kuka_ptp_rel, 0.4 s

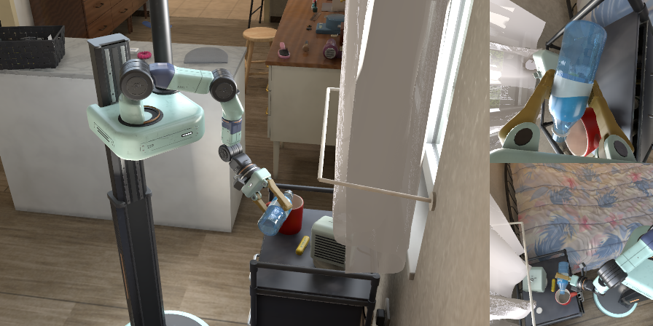R joints -66 91 92 56 -63 -97, 352 242 121, 87 12 -48, -45 -23 -86, 51. Torso joints 937. Camera 1263 -513 1011, -69 49 -53, 58 82 -1

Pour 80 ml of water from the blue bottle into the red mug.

PTP_REL {A1 -1.20, A2 0.33, A3 -1.61, A4 3.32, A5 -0.68, A6 -4.55}
GRIP(45.0)
